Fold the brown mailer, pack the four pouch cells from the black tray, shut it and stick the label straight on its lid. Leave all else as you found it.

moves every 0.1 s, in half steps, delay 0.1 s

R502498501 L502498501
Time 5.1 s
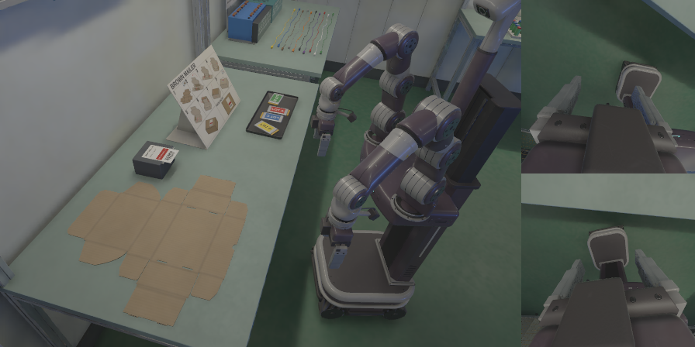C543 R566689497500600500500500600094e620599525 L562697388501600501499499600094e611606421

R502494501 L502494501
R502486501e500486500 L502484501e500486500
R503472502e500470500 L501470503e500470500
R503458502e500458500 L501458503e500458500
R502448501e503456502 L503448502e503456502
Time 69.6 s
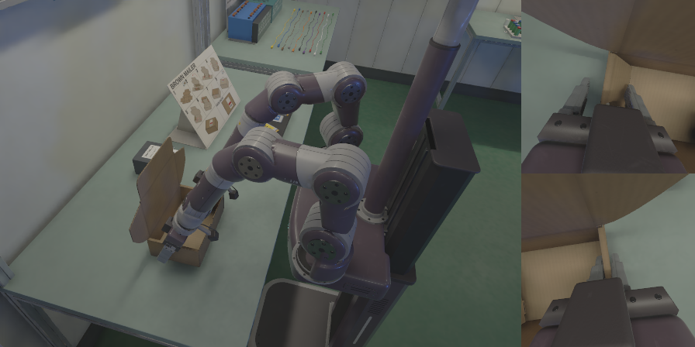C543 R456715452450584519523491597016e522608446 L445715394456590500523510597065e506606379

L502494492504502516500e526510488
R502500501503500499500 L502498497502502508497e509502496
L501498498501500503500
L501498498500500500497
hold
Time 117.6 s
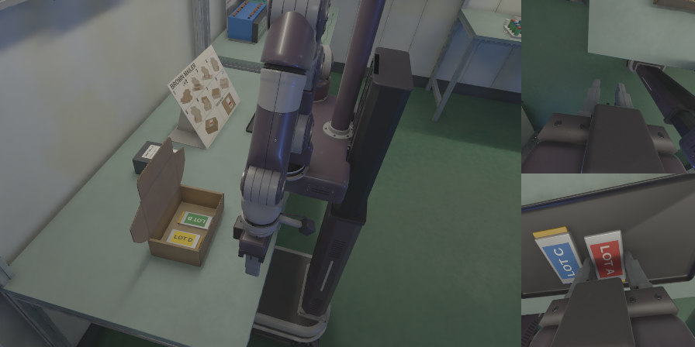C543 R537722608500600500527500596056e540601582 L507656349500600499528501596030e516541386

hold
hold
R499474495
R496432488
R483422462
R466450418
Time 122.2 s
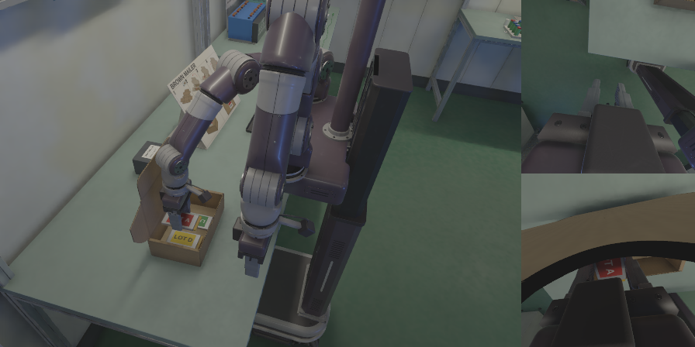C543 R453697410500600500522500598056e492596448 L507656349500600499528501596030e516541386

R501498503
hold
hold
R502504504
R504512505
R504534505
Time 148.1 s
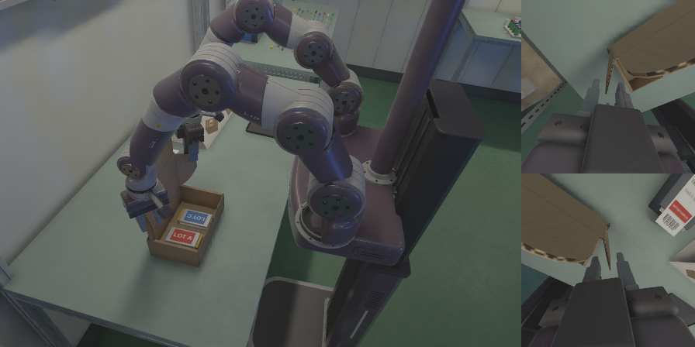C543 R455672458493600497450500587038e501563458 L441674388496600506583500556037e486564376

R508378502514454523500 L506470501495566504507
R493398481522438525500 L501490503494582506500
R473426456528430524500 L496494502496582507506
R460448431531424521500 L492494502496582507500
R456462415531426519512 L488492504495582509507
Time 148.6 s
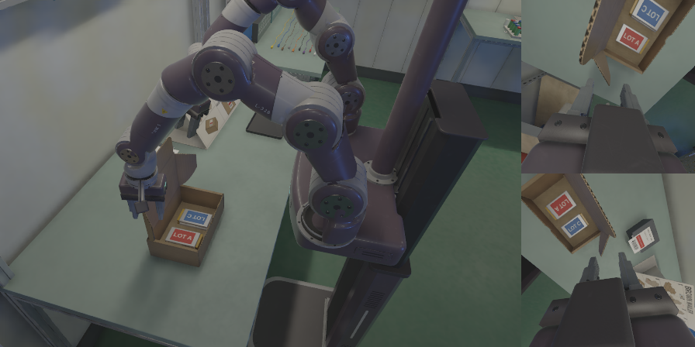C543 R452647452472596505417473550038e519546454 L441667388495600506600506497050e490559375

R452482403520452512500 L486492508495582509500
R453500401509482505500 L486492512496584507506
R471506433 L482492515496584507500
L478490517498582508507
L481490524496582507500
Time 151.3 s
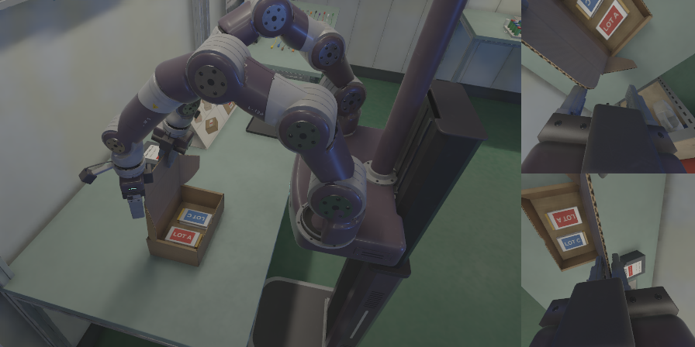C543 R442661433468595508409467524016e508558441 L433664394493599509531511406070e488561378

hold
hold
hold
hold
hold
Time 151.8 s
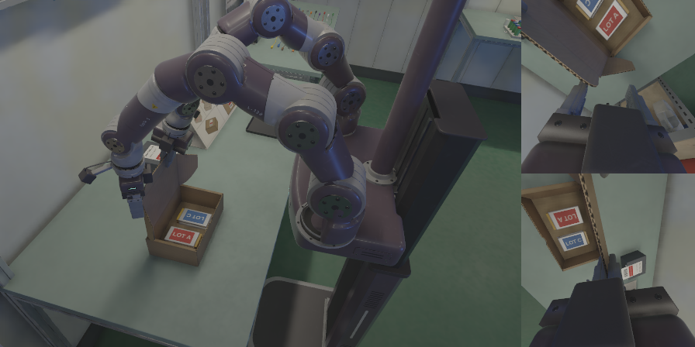C543 R442661433469595508408468524006e508558441 L433664394493599509531511406070e488561378

R497496501
hold
R500494500
hold
hold
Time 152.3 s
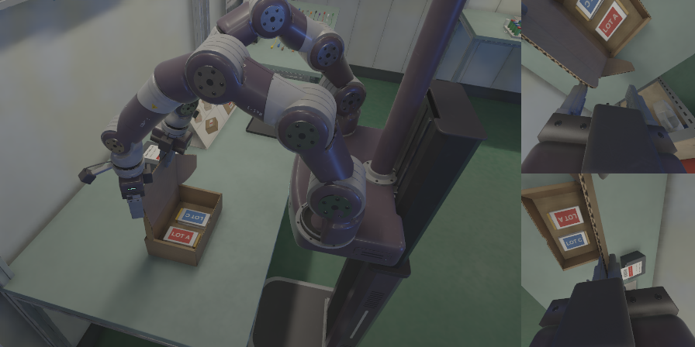C543 R441661433469595508408468524006e507558441 L432664394493599509531511406070e488561378

R503500502505502519500
R508504502511502535500
R514504497512500542500
R519508495514500546500
R521512496515500552500
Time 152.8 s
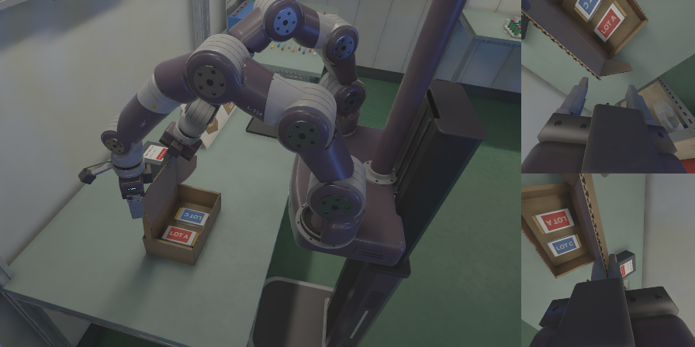C543 R442662433452587513417450523006e513559439 L433664394493599509531511406070e488561378

R521514496517500553500
R516512496511500540500
R511508497507500519500
R498502503499500486500
R486496508491502457500
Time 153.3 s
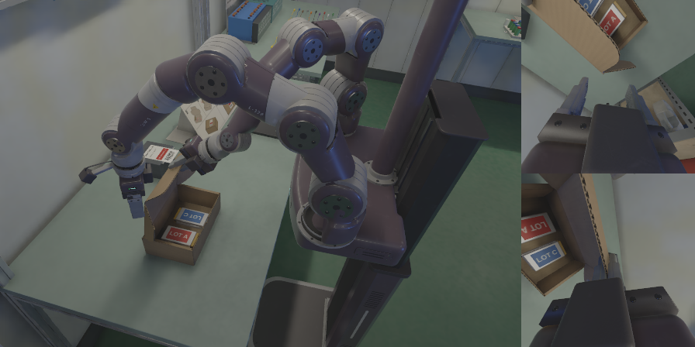C543 R447663431424561520441421516006e527572438 L433664394493599509531511406070e487562378

R481494507487502445524
R481492507487500452500
R480488506489500460500
R481486507489500460540
R470504510487500452540
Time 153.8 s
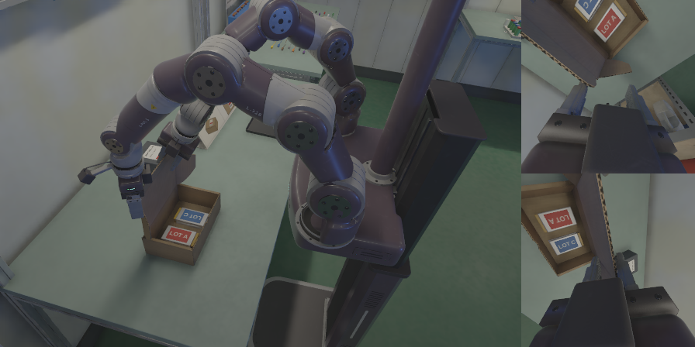C543 R442662433455589513415453523030e511558439 L432664394493599509531511406070e487562378

R454528510483500443533
R457534505482498452500
R478518501488498474500
hold
hold
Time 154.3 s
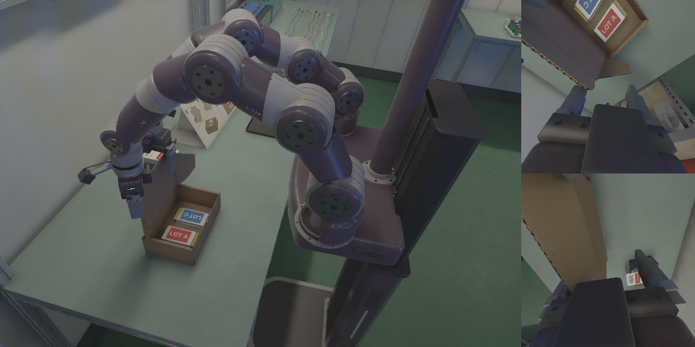C543 R433667435495600501404494526094e495572444 L432664394493599509531511406070e488561378

hold
hold
hold
hold
hold
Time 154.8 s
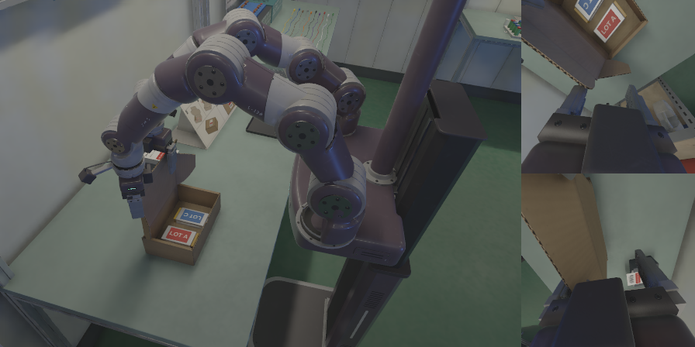C543 R434667435494600501404494526094e495572444 L432664394493599509531511406070e488561378

R504498500
R506500501
R504500500
hold
hold
hold
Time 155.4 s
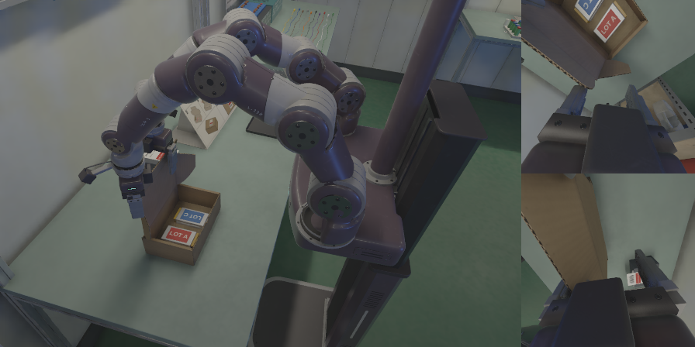C543 R434667435494600502404493526094e495571444 L432664394493599509531511406070e488561378

R510518499501500503500
R518540497501500505500
R524544496503500511500
R526542495505500515500
R524550496504500516500
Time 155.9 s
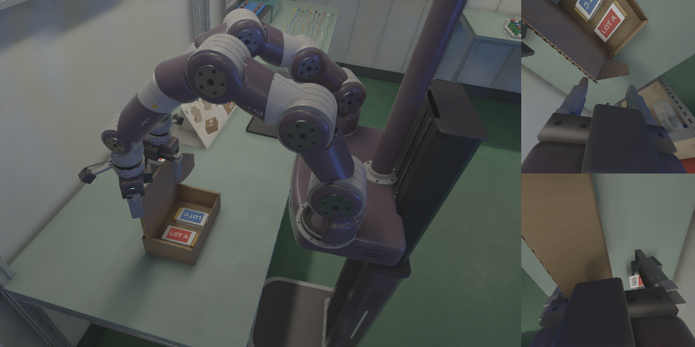C543 R437672434490599503404489526094e495571443 L432664394492599509531511406070e488561378

R515552498504500516500
R506554501504500516500
R496552502506500520500
R484538507508500529500
R474522508510500537500
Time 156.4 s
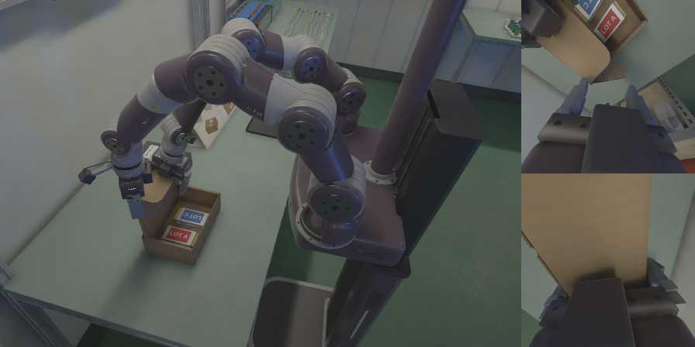C543 R439686434475597507407474526094e495575439 L432664394493599509531511406070e488562378

R470510507512500542500
R466502510513498548500
R474496508509500538500e566566507 Le497500501
Re536536506
R508494498498500492500
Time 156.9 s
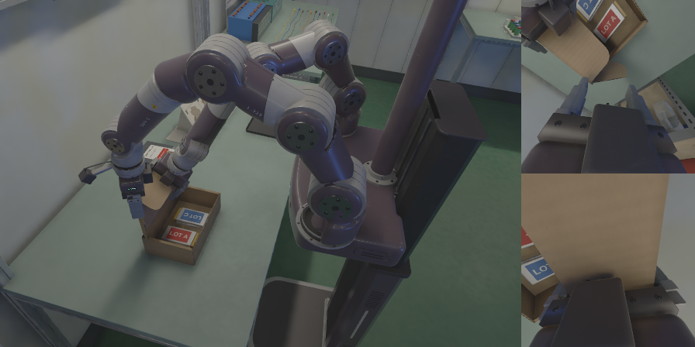C543 R432689435443581515422441522094e505588439 L433664394493599509531511406070e487561378

R525490494493500470500e462450498 Le497502501
R533484492490500459500
R532468494490500459500
R528456496489500460500
R514448497489500468500
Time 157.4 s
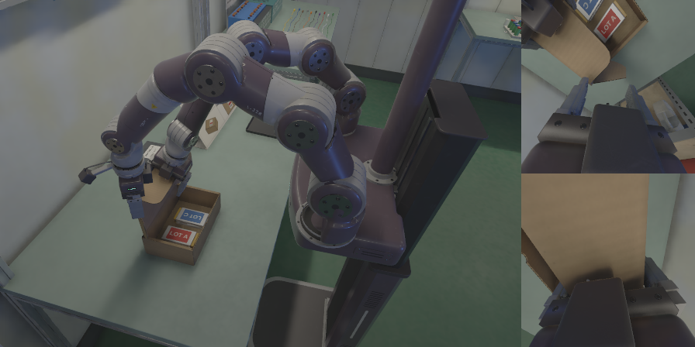C543 R437685434465593510410463524094e498576439 L432664394493599509531511406070e487561378

R500448500491500476500
R507444527495492481500
R528442562498482485496
R538448579499468490500
R533456576501452494488
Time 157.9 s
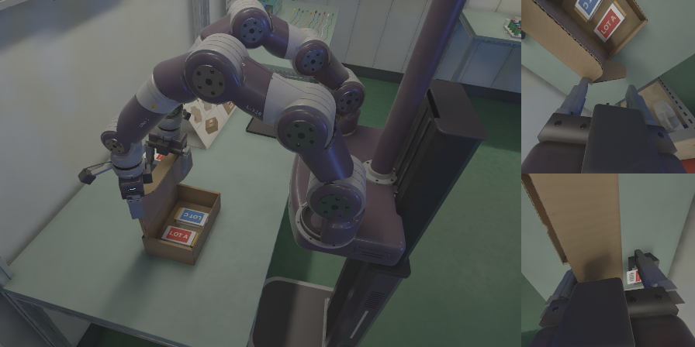C543 R442670442486599503403486517090e498566446 L432664394493599509531511406070e487561378

R516470562503434495500
R502482546504418498490
R491488534503410499500
R487488529503410499500
R490490520503432499500
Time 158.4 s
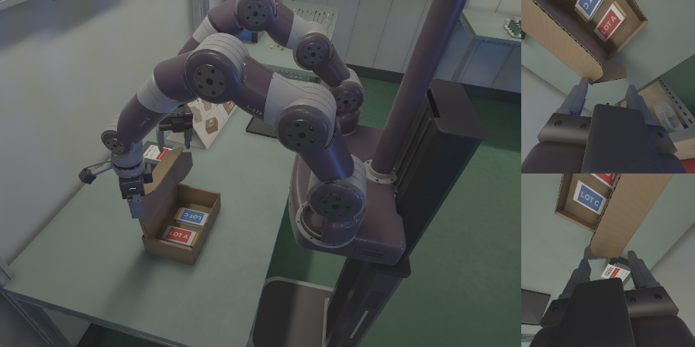C543 R443664455489599497413488452070e501561456 L432664394493599509531511406070e487561378

hold
hold
hold
hold
R502500501
hold
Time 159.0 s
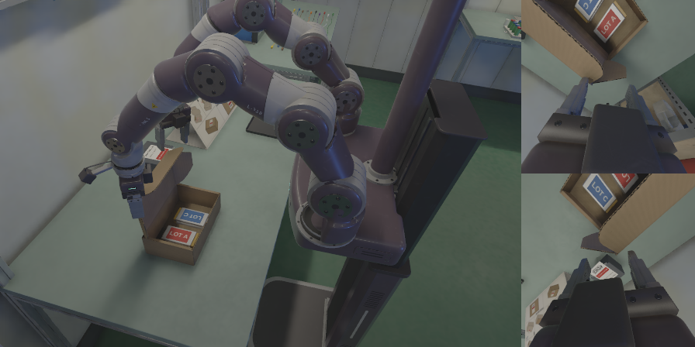C543 R442664457490599496425489434070e501561458 L433664394493599509531511406070e487561378

R502500501
hold
hold
R496504502500498500500 L476504509498498499500
R491514504499496497500 L454514519499496497500
R491536504497498493500 L465538516498498492500
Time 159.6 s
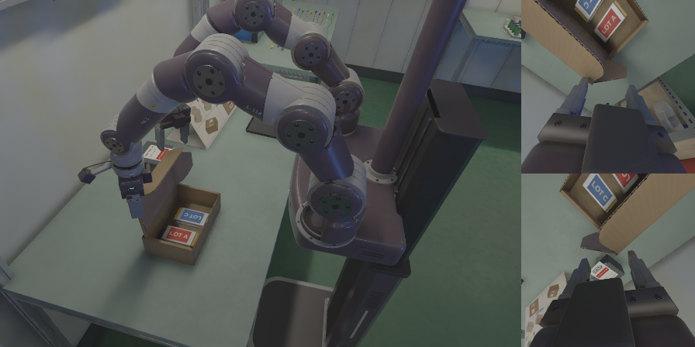C543 R442664457490599496426489434070e500562458 L431664395493599508532510406070e486562378

R497558501496500491500 L487560506499498490500
R503570499498500492500 L503570499498500492500
R508566498498502492492 L508566498498498492492
R519540493499514495500 L520542498499488495500
R527514486499528497495 L531514500500474500494
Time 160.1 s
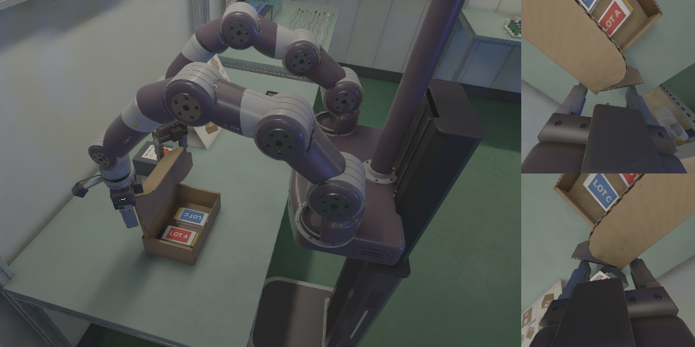C543 R440677458497600494426493433070e493574459 L426677397500600507533506406070e477576381

R529500483500540500500 L534500502502462501500
R527498483500546500496 L531498503501454498495
R521500485498550499500 L524500503501450498500
R517502487498550499497 L521502504501450498497
R517504487498546499500 L523504505501454498500
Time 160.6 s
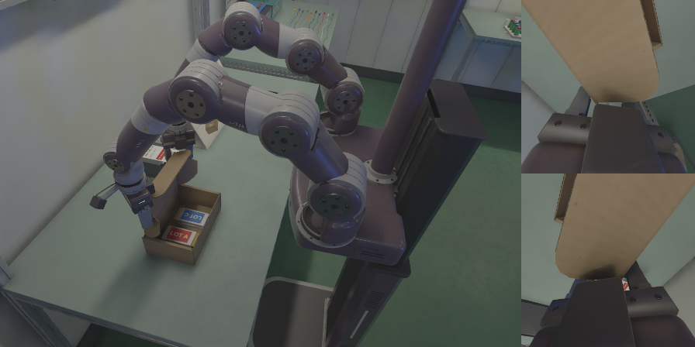C543 R447681454497600493407494464054e494572457 L433681397500600507564506423054e479574381

R520504486500540500500 L524504503500460500500
R523506488501526503500 L526508499502474501500
R527508491500512504500 L526510495502490504500
R526512492500502504500 L526514495501498505500
R525518494501498505500 L525516494501500505500
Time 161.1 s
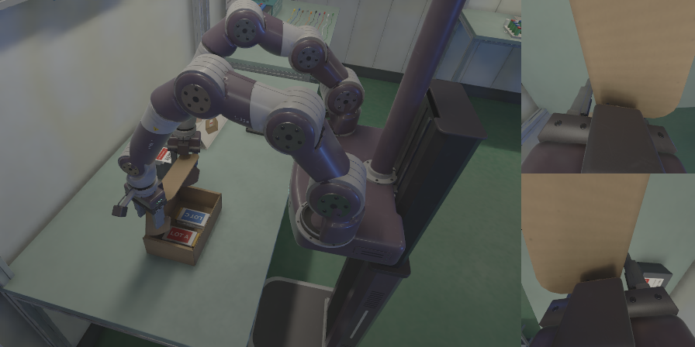C543 R451683451493600495400493493051e496569455 L438683398497600508583507445051e482571382

R525522494501498505500 L525520494501502505500
R525522494501500505500 L523520493501500505500
R525522494501500505500 L525520494501500505500
R525522494502500504503 L524522496502500504504
R525522494502502504500 L522522495502498504500
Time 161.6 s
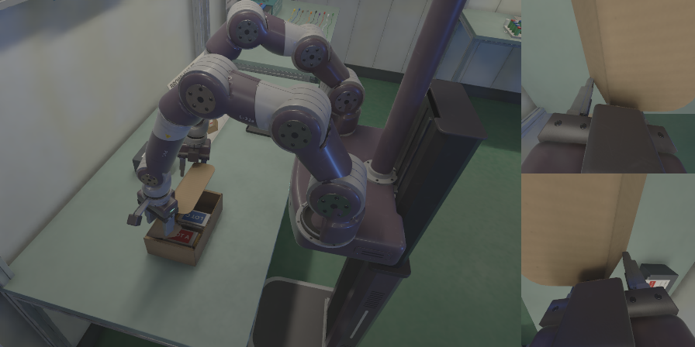C543 R457688449487599496401487493051e497570453 L444688396491599509583513446051e484572381

R522520495501502505500 L523520493501496505500
L516510496
R510506499 L508502498
R504502500
hold
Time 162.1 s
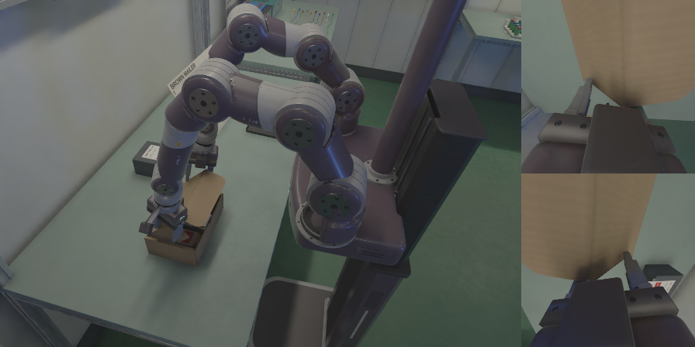C543 R461692448483599497402483494055e497571452 L448692395487599510583516447055e485573381

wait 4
L502500501
hold
hold
R516504496500502500500 L514502499
R525506494500502500510 L526506495
R520496498503490499500 L524504496502500501500
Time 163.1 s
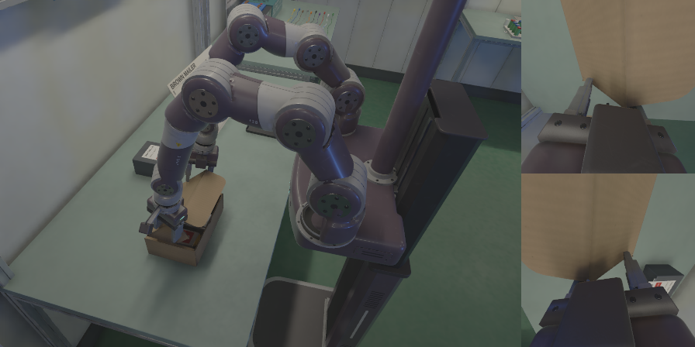C543 R461692448483599497402483494055e497571452 L448692395487599510583516447055e485573381

R510478506503480499484
R513440522503486499500 L505502499
R520408524500498500468
R528412482494522499500
R531434430488542497488 L505502499498500499500
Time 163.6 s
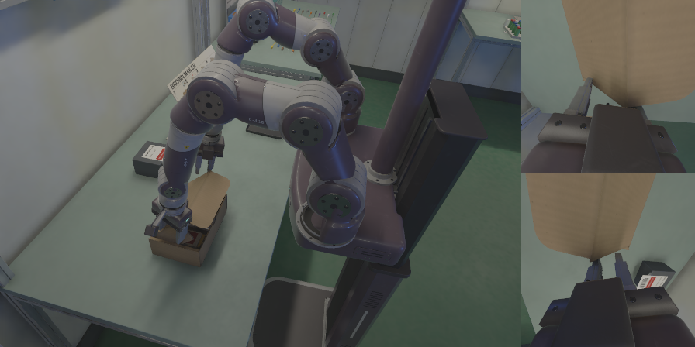C543 R465685450483598497403483486026e504562454 L451693394486598511583518447055e487573380

R530460397485546498500
R530478389486540501500
R526494408491526504500
R521504431492514505500
R519508439494508506500e519512465 Le496502502
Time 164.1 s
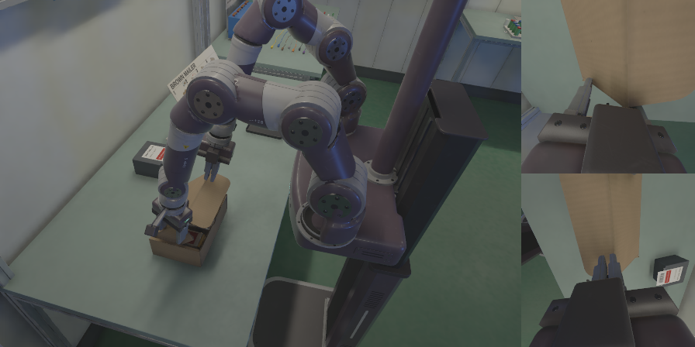C543 R473673429480598493404482521008e513553441 L451693394486598511583517447055e486573381

R520510440496506507492
R518528436495506509500
R518550436497508510500
R511556455
R500544481
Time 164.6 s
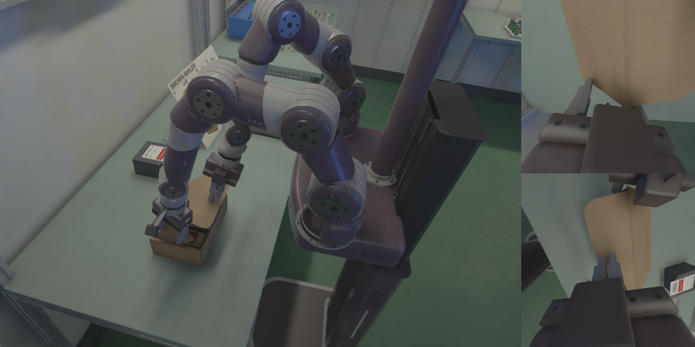C543 R478680414474596489407478528008e512559430 L451693394486599510583517447055e486573381

R492534498
R487530506 L502498504
R484530507
R480526506
R477522507
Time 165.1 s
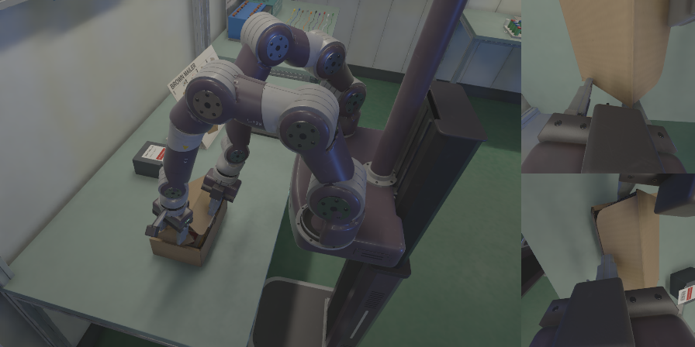C543 R475690412473596490407477529000e507568426 L451694394487599510583517447055e486573381

R476518509 L502498501500502500496
R484520507 L500502500497520501500
R496524502 L497508498495540501500
R504526500 L499514497495536501500
R504526500 L507518497
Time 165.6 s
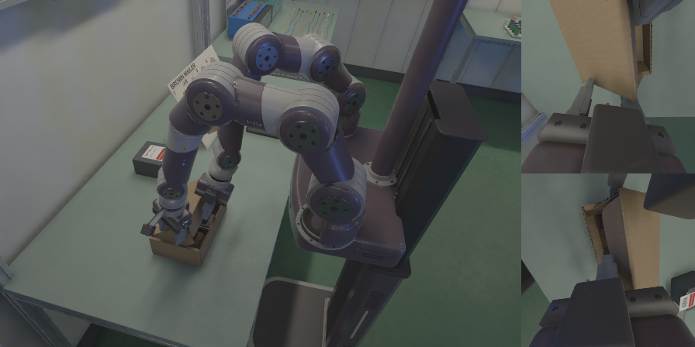C543 R471696413473596490407477529000e503574427 L451694394488599510574516435051e486575380

R507518500 L514522497
R511506497e624556554 L514524497
R516494496 L513526498
R523486493 L511524497
R523476493 L511526497
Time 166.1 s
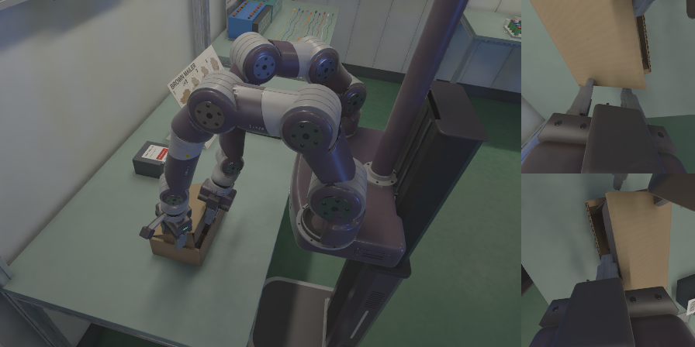C543 R473700412473596490407477529000e502577425 L452698393487599511570517430051e486578380

R518466494 L511526497
R513472498e651532575 L508520498
Re642546575
Re636554576 L503502499
Re636552576
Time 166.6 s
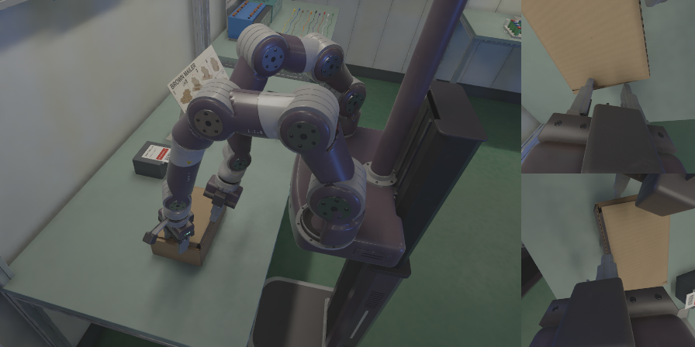C543 R477695411473596490407477529000e505572424 L453703393488599511570516430051e486582380

Re636552576
Re636552576
Re636552576
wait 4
R500498500
hold
hold
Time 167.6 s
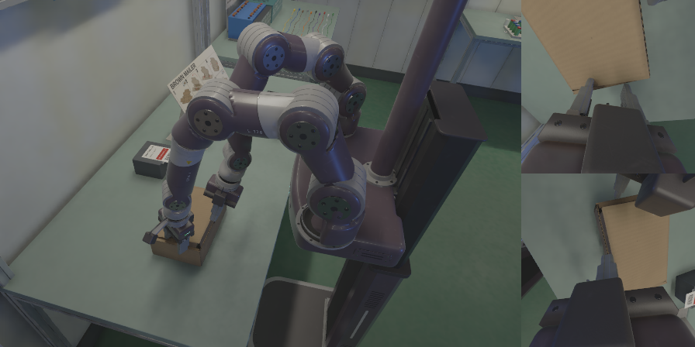C543 R477694411473596490407477529000e506572424 L453703393488599510570516430051e486582380

R486504515502498489500
R464512536504496474500
R462522543507496474500
R480534525505498484500 L503502499498500499504
R500538507504498493500 L501484494
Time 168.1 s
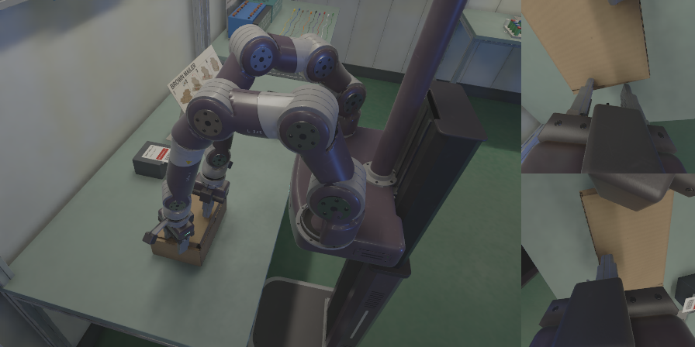C543 R471698417487599493404489526000e501575430 L453703393488599510570516430051e486582380

R504530500508500498500 L499454486500498500486
R504520500 L499440483502474497500
R504516500 L503446488502438489465
R503512502 L506456494503412483500
R502506501500500500510 L505460499503404483500
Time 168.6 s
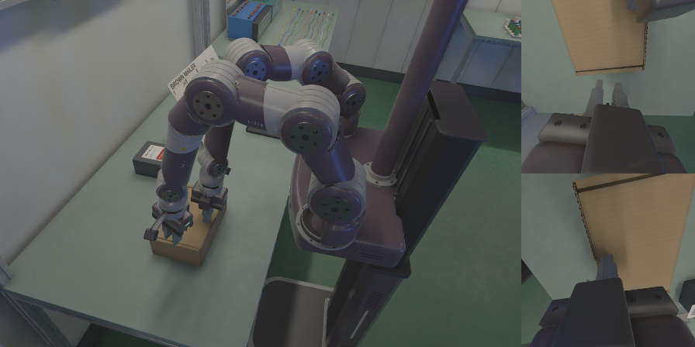C543 R471704417489599497404490526000e498582428 L453692390490599508587513453020e486572379

R502476513 L505470499503426488500
R504430533 L503486499501466494500
R501420533
R503456518
hold
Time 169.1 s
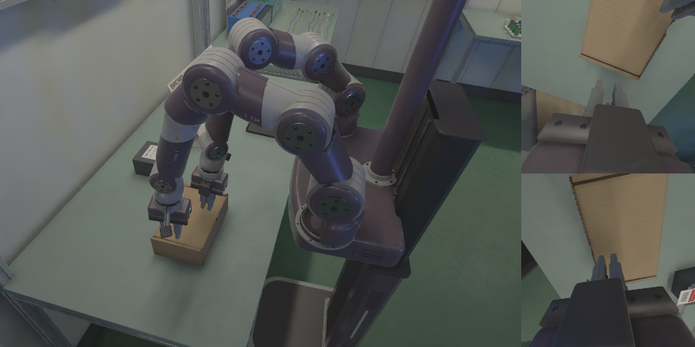C543 R471693423489599497404490526010e501572433 L453687389494600507600506492020e486567379

hold
hold
hold
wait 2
R502496501
hold
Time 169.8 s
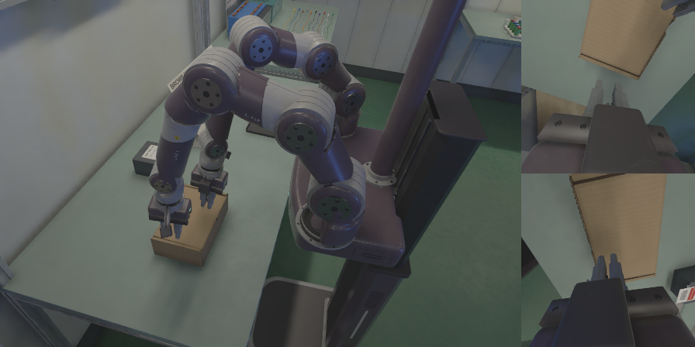C543 R471693423489599497404490526010e501571433 L454687389494600507599506492020e486567379

hold
R500496507500500500516
R485480544500496504500
R470464576500494507500
R477472561500496504500
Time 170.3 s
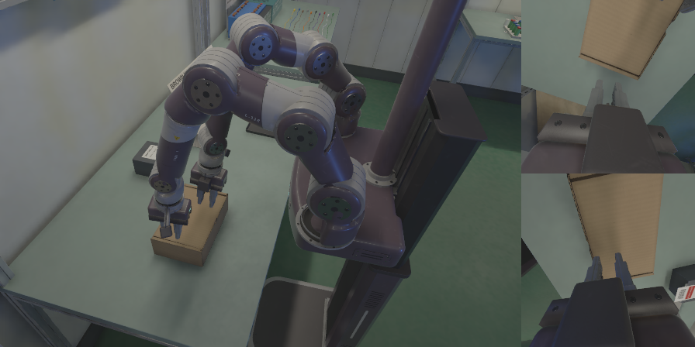C543 R470692424489599497404490525026e501570436 L453687389494600507599506492020e486567379

R491488527
L503498499500498500500
hold
R503498499 L503498499500500500500
hold
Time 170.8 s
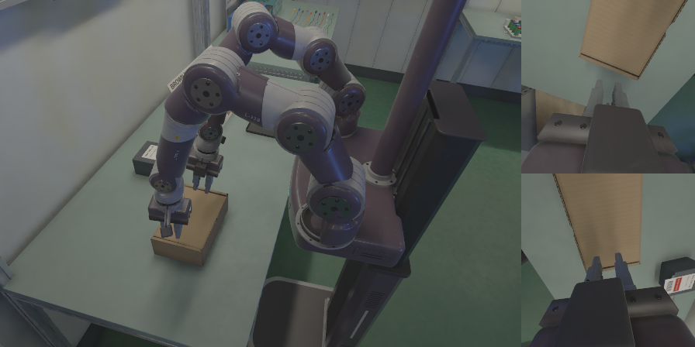C543 R466688434486599496403487523026e501567442 L454687389494600507600506493020e486567379

L502498501
hold
R498496511501500505504
R480484549502498524500
R466474582504496540500
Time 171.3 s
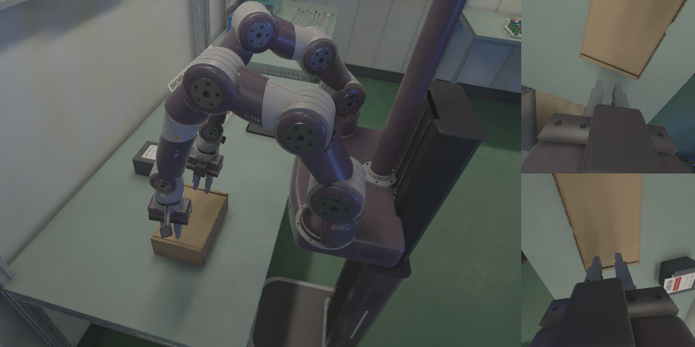C543 R466688434486599497403487523026e501567442 L454687389494600507600506493020e486567379

R473478575503498537500
R483486555507500527500
R488494535505500519500
R488494530504500516500
R488494530503500518500
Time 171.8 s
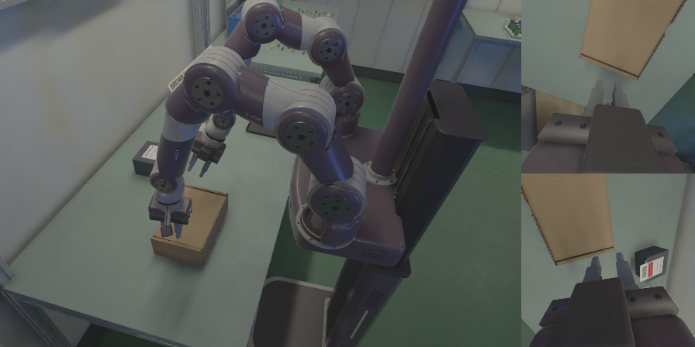C543 R459684449460592498410462520030e505565452 L454687390494600507600506493020e486567379

R491494527501498517500
R490494529503500518500
R478498559511504532500
R464504593518508548500
R456514611514502551500
